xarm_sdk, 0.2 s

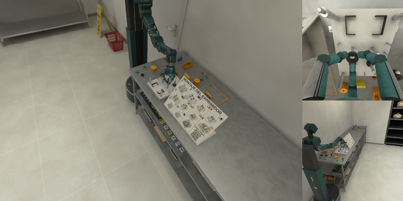R 718 -121 113, 1 -1 -100, -87 50 -2, 28, tips 0 -23 152, 20 11 152, -19 11 152. Base. Camera 1411 -731 1005, -52 33 -79, 50 86 3
arm.set_servo_cartesian([718.1, -120.9, 113.2, -179.1, 0.1, -119.8])
arm.set_gripper_position(163)
arm.move_thumb(0.0, -22.5, 152.3)
arm.move_index(19.6, 11.3, 152.2)
arm.move_middle(-19.4, 11.2, 152.2)
base.move(0.0, 0.0, 0.0)

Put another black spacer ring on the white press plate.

arm.set_servo_cartesian([718.2, -120.9, 103.1, -178.9, 0.2, -119.8])
arm.set_gripper_position(79)
arm.move_thumb(0.0, -17.8, 150.7)
arm.move_index(13.3, 7.7, 149.7)
arm.move_middle(-13.2, 7.7, 149.8)
base.move(-0.1, 0.0, 0.0)
